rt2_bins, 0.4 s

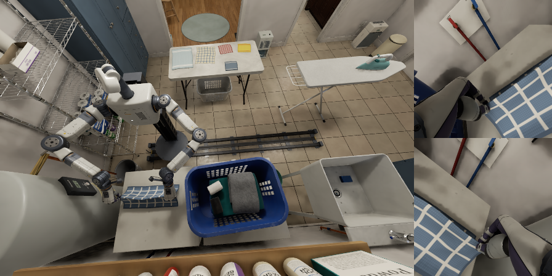R 665 -162 966, 5 0 -100, 100 -3 5, 0, tips 15 38 125, 17 53 126, 6 45 63, -10 43 56, -22 41 51. L 675 211 967, 5 0 -100, -100 3 -5, 0, tips 16 -39 125, 17 -54 126, 7 -45 63, -10 -43 56, -22 -41 51. Base. Camera 717 501 2010, -40 -1 -92, 7 100 -4

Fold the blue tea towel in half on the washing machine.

0 162 136 161 127 116 131 255 128 128 128 128 128 128 128 128 128 128 128 128 128 128 128 155 136 160 127 115 134 255 128 128 128 128 128 128 128 128 128 128 128 128 128 128 128 128 128 128
